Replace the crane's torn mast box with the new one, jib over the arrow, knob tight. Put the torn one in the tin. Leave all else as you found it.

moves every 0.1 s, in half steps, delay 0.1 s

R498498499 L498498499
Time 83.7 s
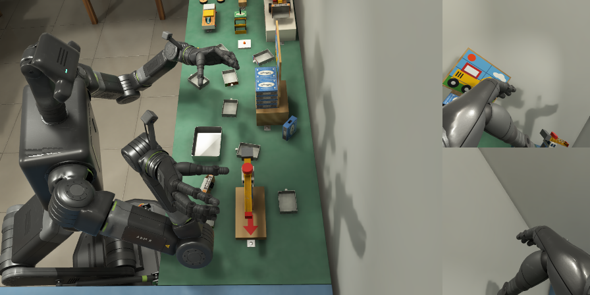C554 R481675355598508481486457411096t515488623i521606624m504606625r487607622l472604602e458752358 L475720482526504403411541478096t515512623i521394624m504394625r487393622l472396602e381778530

R496492498e499498508 L496490498
R495478498501500498500e493490521 L496476498e499480497
R492460499e485478528 L494458499501500498500e498462495
R492444499e482464531 L494444499e498448495
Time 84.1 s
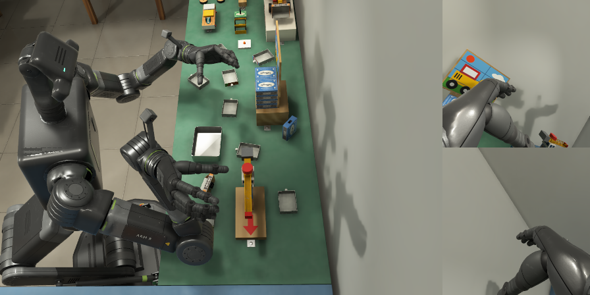C554 R480672355598508481486458411096t515488623i521606624m504606625r487607622l472604602e457751360 L475717482526504403411541478096t515512623i521394624m504394625r487393622l472396602e381777530

R494436499e484454530 L496436498e499440497
R496442498e481458522 L498442499e500442496
R500450500e479462517 L500448500e497446492
R500456500e476468514 L501456498e496452489
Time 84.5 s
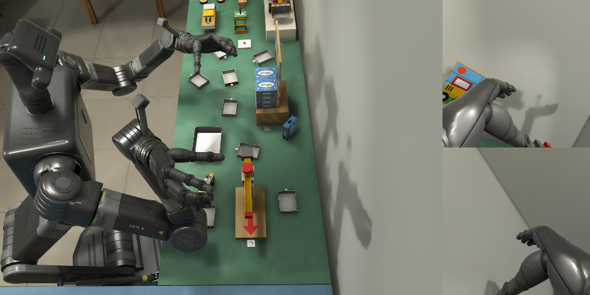C554 R479661355598508481486458410096t515488623i521606624m504606625r487607622l472604602e455742365 L474706482526504403412541478096t515512623i521394624m504394625r487393622l472396602e381766529

R501454498e480464515 L501454498e497450492
R501454498e481466513 L500456500e495452491
R503458499e478468514 L500460500e494454489
R502470501e473480512 L500470500e492460483
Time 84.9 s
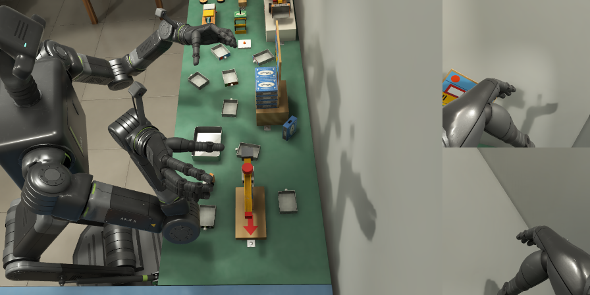C554 R480652355598508481485458411096t515488623i521606624m504606625r487607622l472604602e451736368 L475698482526504403412541478096t515512623i521394624m504394625r487393622l472396602e380756527

R502486501499500502500e478492514 Le493476486
Re489500510 L500496500499500502500
hold
hold
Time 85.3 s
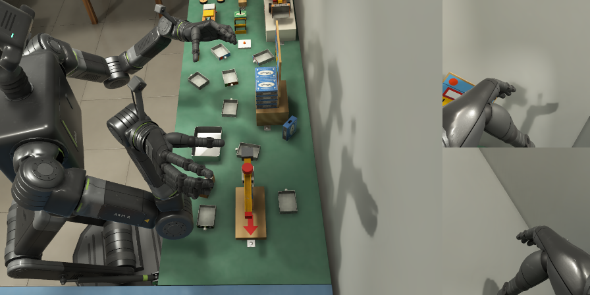C554 R480650355598509481486457411096t515488623i521606624m504606625r487607622l472604602e446733370 L475695482526504403411540478096t515512623i521394624m504394625r487393622l472396602e379751525

hold
hold
B498501496
B493506484
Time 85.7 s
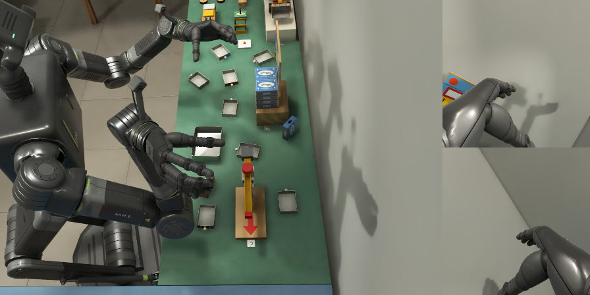C554 R481650355598508481486457411096t515488623i521606624m504606625r487607622l472604602e447733371 L475695482526504403411540478096t515512623i521394624m504394625r487393622l472396602e379751525

B485514466
B478522449
B474526439
B473527437
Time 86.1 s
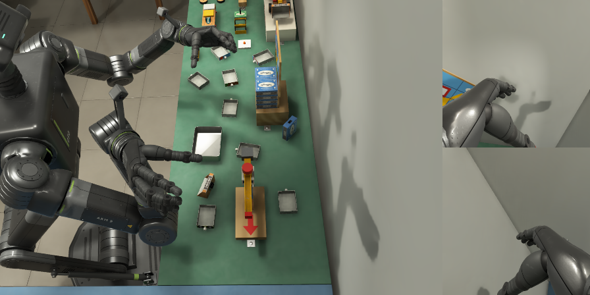C554 R465650346595509470476458413096t515488623i521606624m504606625r487607622l472604602e436733367 L473695473515504401409540488096t515512623i521394624m504394625r487393622l472396602e381751527

B476524443
B481518455
B489510473
hold
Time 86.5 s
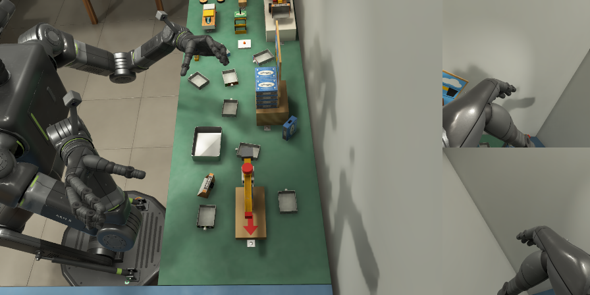C554 R439649340589508456463457418096t515488623i521606624m504606625r487607622l472604602e413733363 L467695464500504400409541502096t515512623i521394624m504394625r487393622l472396602e386751529

hold
hold
hold
hold
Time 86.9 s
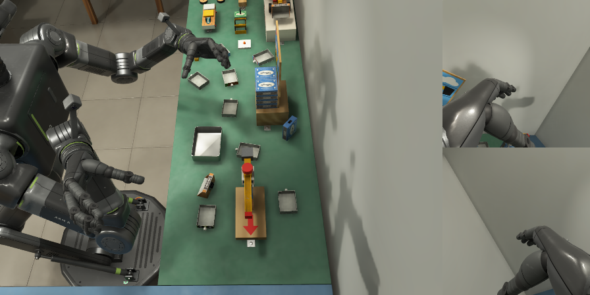C554 R440650338589509455463457418096t515488623i521606624m504606625r487607622l472604602e411733363 L468695462499504400409540502096t515512623i521394624m504394625r487393622l472396602e387751530

hold
hold
hold
hold
Rm500499500
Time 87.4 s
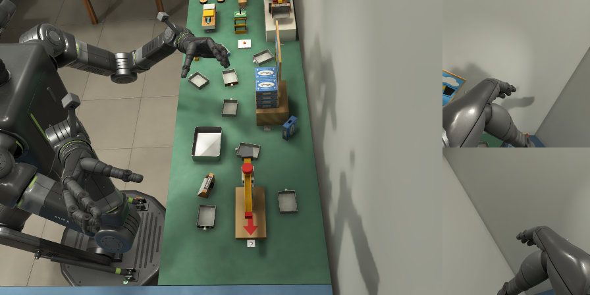C554 R439650339589508455463457418096t515488623i521606624m504606625r487607622l472604602e411733363 L468695463499504400409540502096t515512623i521394624m504394625r487393622l472396602e387751530

Ri498500500m500488501r500494501l500499500
Ri496500500m500457488r500467498l502482507
Ri495500500m502443464r502439474l505451500
Rm502459455r502447453l507439474
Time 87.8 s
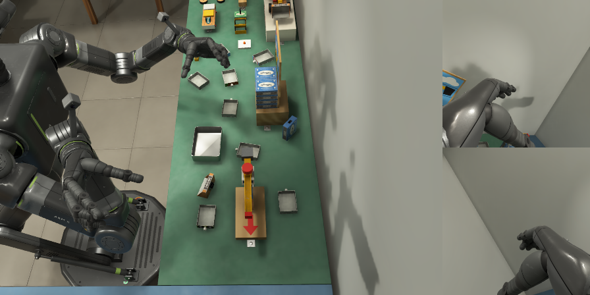C554 R439650339589508455463457418086t515488623i518605624m504573619r487582621l473592607e411733363 L468695463499504400409540502096t515512623i521394624m504394625r487393622l472396602e387751530

Ri498500500m502483468r504473453l505459452
Rl503486463
Rm500498493r500499492l500500483
Rr500500498
